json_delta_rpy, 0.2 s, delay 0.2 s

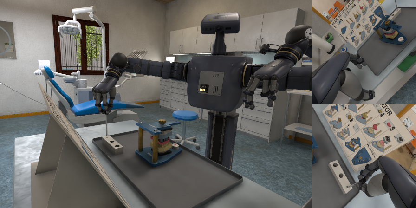R 573 -229 146, 0 0 -100, 97 25 0, 5, tips 15 36 124, 24 54 126, 6 59 125, -10 41 57, -22 41 52. L 389 279 227, 0 0 -100, -87 50 0, 68, tips 15 -5 125, 24 -88 125, 6 -88 126, -10 -40 66, -22 -39 59. Camera 1031 389 330, -76 -61 -20, -63 77 3

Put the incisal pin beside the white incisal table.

{"right": {"position": {"x": -12.1, "y": 21.4, "z": 31.0}, "grip": 0.00, "ring": {"ring_x": -0.9, "ring_y": 1.4, "ring_z": -1.0}, "little": {"little_x": -0.6, "little_y": 1.7, "little_z": -1.6}}}
